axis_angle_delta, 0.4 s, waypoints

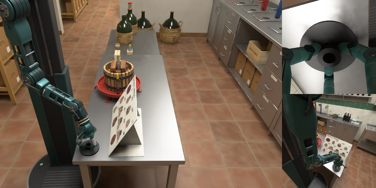R 224 262 24, 0 0 -100, -71 -70 0, 33, tips 0 -24 151, 22 13 151, -21 12 151. Base. Camera 1123 472 982, -82 6 -57, 6 100 2

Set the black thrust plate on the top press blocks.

position: 0.0 0.0 3.1; rotation: -0.90 0.41 -0.14 0.4; gripper: 1.8; thumb: 0.0 2.3 -1.1; index: -2.8 -1.6 -1.7; middle: 2.7 -1.6 -1.7
base: 0.0 0.0 0.0
